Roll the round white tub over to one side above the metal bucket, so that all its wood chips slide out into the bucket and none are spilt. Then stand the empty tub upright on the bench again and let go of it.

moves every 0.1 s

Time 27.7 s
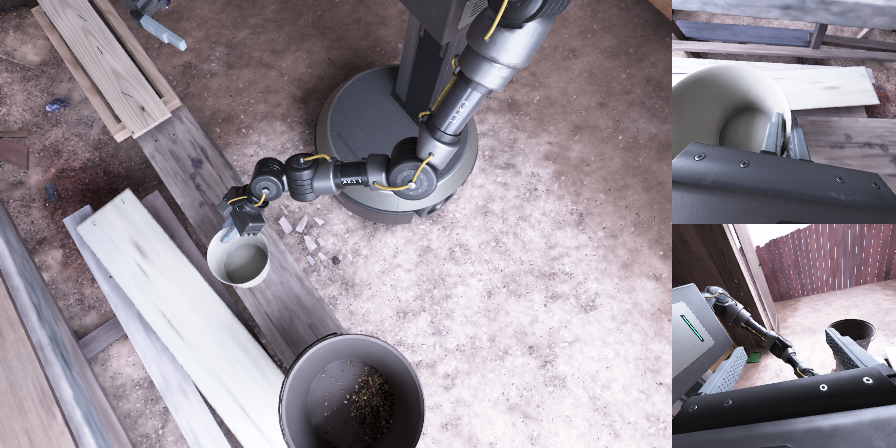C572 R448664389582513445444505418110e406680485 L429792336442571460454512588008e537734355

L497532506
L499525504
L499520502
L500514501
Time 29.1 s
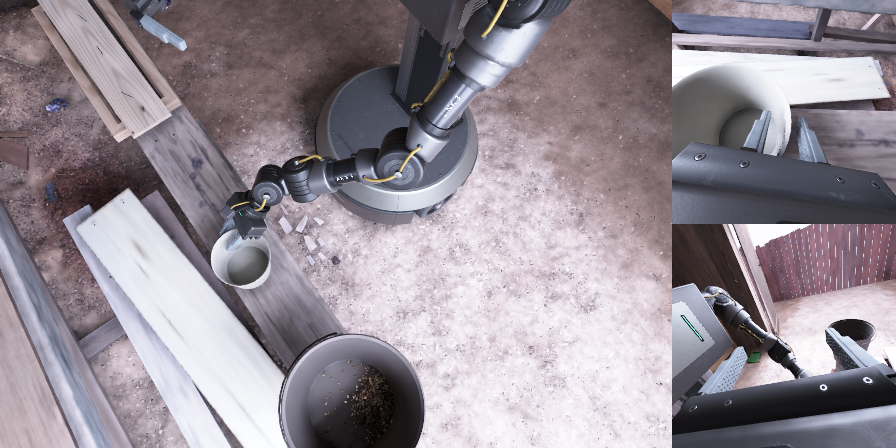C572 R448664389582513445444505418110e406680485 L428803337442571460454512588036e531733361

hold
L500499500500500500524
L502495502
L505489504500500500540
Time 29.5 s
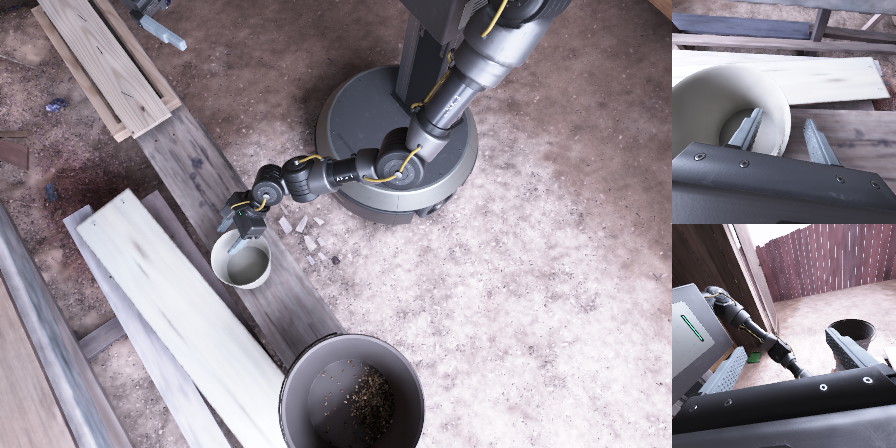C572 R448664389582512445444505418110e406680485 L428803338442571460454512588060e532733361

L511478507500500500540e520507493
L515468509500500500535
L518459512
L520455513
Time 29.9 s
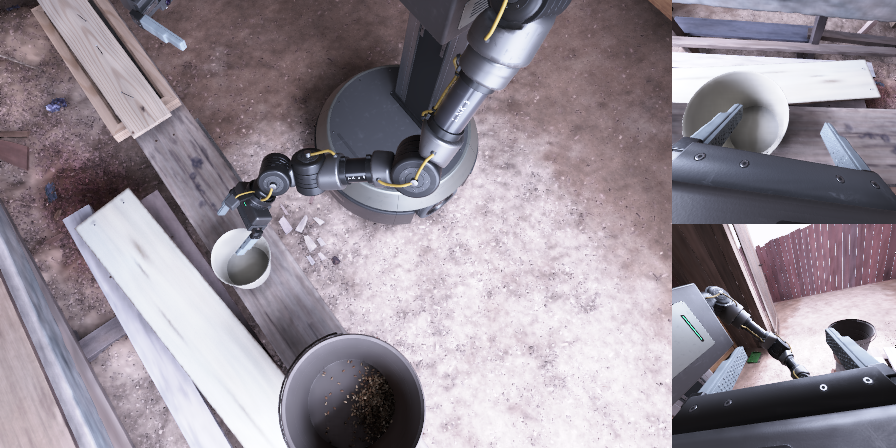C572 R448664389582512445444505417110e406680485 L433792341442571460454512588110e540736357

L519456514
L518460512
L513470510
L509480506
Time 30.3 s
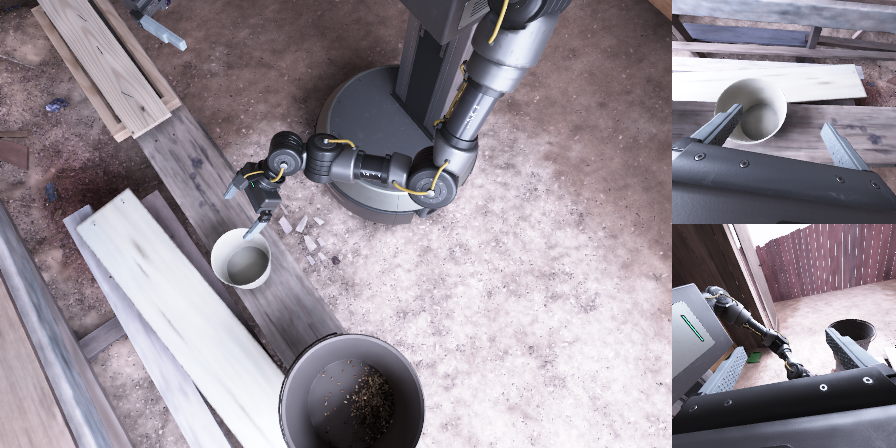C572 R448664389582512445444505417110e406680485 L440777345442571460454512588110e547735351

L504490503
hold
hold
hold
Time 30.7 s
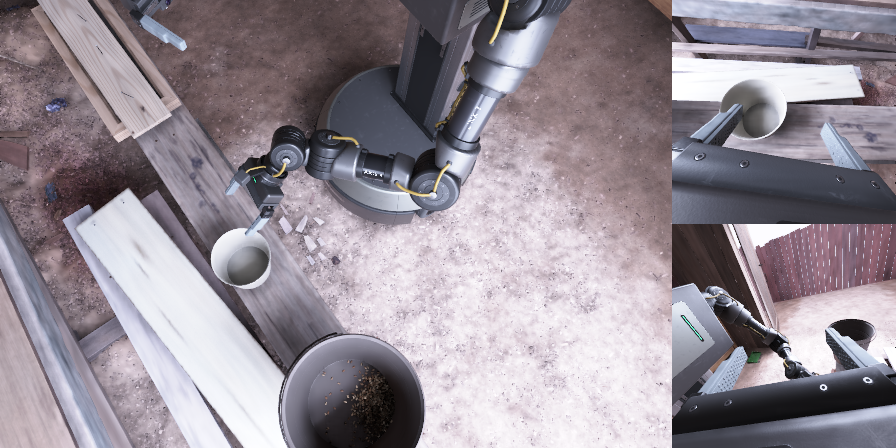C572 R448664389582512445444505418110e406680485 L441775346442571460454512588110e548735350

hold
hold
hold
hold
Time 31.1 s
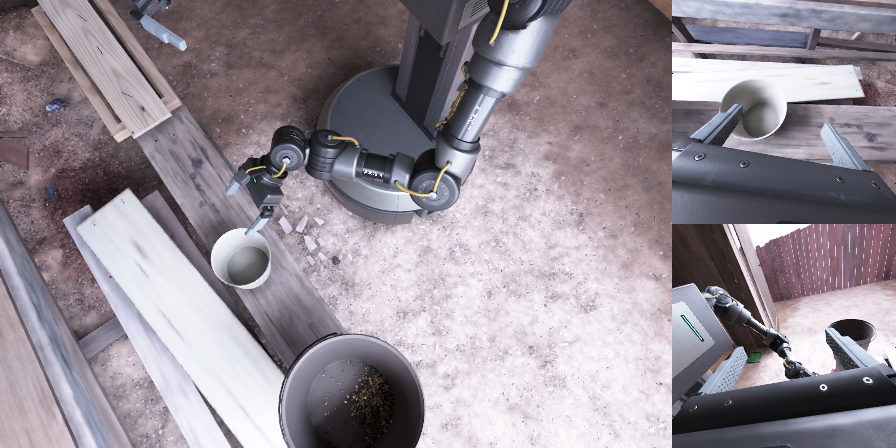C572 R448664389582513445444505418110e406680485 L441775346442571460454512588110e548735350

hold
hold
hold
hold
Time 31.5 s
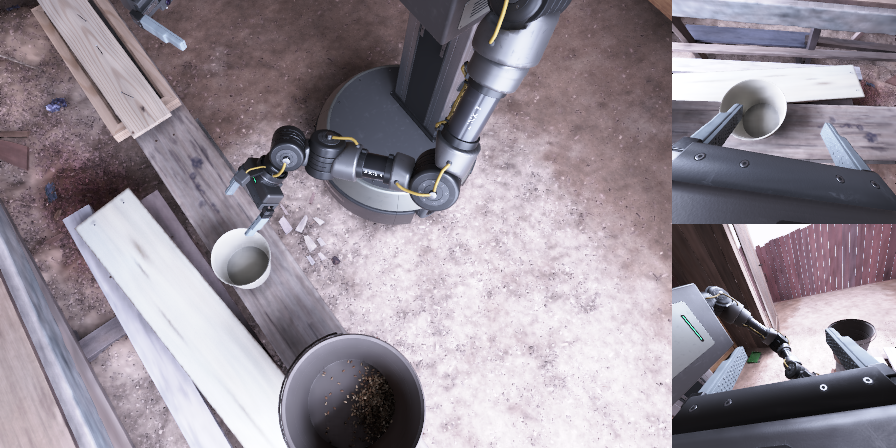C572 R448664389582513445444505418110e406680485 L441775346442571460454512588110e548735350

done
